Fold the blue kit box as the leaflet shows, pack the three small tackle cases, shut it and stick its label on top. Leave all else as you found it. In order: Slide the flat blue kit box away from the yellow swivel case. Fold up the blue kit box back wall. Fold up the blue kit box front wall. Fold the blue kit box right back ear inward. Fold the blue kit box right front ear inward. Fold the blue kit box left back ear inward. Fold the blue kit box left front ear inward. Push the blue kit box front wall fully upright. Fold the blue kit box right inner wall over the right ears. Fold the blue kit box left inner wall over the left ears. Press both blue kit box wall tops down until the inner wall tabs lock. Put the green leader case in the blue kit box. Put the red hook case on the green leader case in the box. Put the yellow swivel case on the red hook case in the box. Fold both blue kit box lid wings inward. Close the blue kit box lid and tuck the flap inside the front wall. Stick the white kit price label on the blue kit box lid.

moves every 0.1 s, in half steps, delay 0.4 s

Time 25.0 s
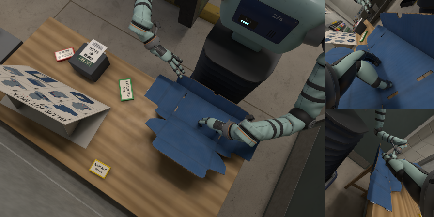C572 R506697361514598487574481435025t547587563i522620581m503628587e488671449 L555712297499600499588501452058t513496604i517426605m504426605e640692302

Rm500502497
Rm500502497 Lm499494502
R501500498m500502498 Lt501500501
R502502497m500502498
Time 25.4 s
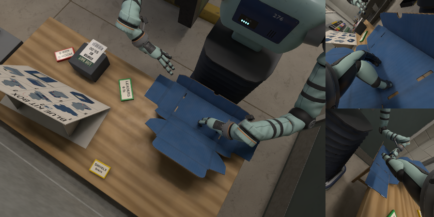C572 R500695362511599491576486437025t547587563i522620581m503628587e486669448 L555712297499600499588501452058t513496604i517426605m504426605e640692303

Rm500502498
Rm500502498 Lt501500500
hold
hold
Rt503499500i500500501
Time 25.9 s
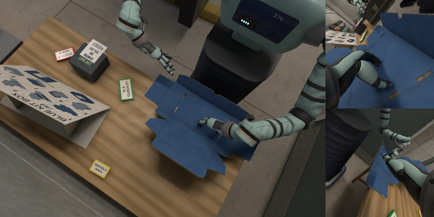C572 R500696362511599491576486437026t547587563i522620581m503629586e486669448 L555712297499600499588501452058t513496605i517426605m503426605e640692302

Rt520483507i499497503m500498502 Lm500493501
Rt525455521i497493506m500491506
Rt507427532i496492506m500486506
Rt470412527i497493505m500487503
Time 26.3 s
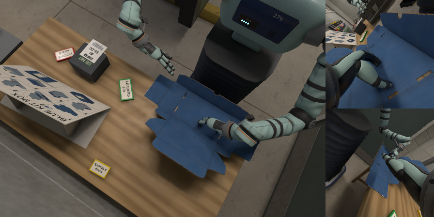C572 R500696362511599491576486437026t547587563i522620581m503631584e486669448 L555712297499600499588501452058t513496605i517426605m503426605e640692302

Rt444421507m500489501
Rt453451495 Lm499493502
Rt473476490
Rt490491494
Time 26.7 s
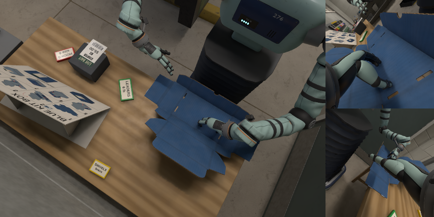C572 R500696362511599491576486437057t570548583i520614587m503621590e486669448 L555712297499600499588500452058t513496605i517426605m504426605e640692302

hold
R499486486511496513500t499499498
R499472467524492533500t499500499
R490472450529492541500 Lt501500500
